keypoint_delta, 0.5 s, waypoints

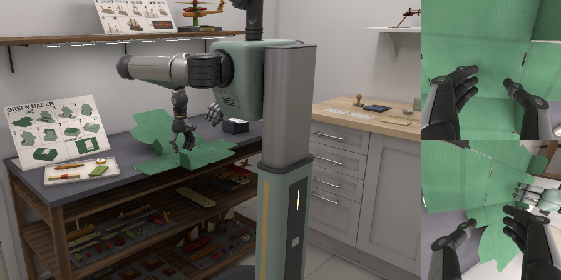R 6 494 1845, -53 74 -41, -33 -62 -71, 48, tips 0 -35 145, 23 30 146, 0 30 146, -23 30 146. L -141 573 1651, 1 100 1, -72 1 -69, 46, tips 0 32 145, 23 -31 146, 0 -31 146, -23 -31 146. Base. Camera 1423, 0 31 95, 100 1 0

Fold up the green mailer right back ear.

R501500500498498498501503504t500502500i500501500m500500500r500501500 L501535500503500503497500497t500500500i500500500m500500500r500500500 B500500500
